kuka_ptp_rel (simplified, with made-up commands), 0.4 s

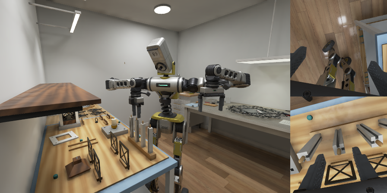R joints 92 29 -85 105 -87 95 106, 410 -75 224, 0 0 -100, 50 87 0, 48. L joints 140 81 -122 121 -75 101 -106, 328 350 291, 0 0 -100, 56 -83 0, 110. Torso joints 483. Base. Camera 1116 346 486, -88 -44 -17, -45 89 -1

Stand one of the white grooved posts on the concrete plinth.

R: PTP_REL {A1 -4.13, A2 0.14, A3 -2.82, A4 0.13, A5 -4.71, A6 -3.76, A7 -0.26}
